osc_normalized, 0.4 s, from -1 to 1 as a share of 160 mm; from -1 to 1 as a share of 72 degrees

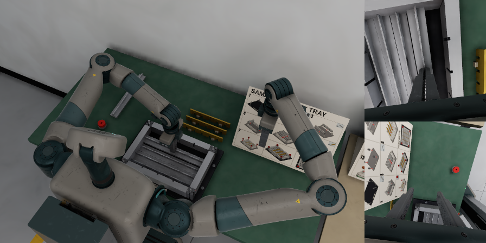R 504 -380 327, 0 0 -100, -100 0 0, 60. L 455 -7 51, 1 1 -100, 100 -1 1, 4. Base. Camera -267 -461 1455, 51 28 -81, 44 -90 -3

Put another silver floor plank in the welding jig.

[0.000, 0.000, 0.000, 0.000, 0.000, 0.000, 0.06, -0.023, -0.004, -0.054, 0.000, 0.000, 0.000, 1.00, 0.000, 0.000, 0.000]
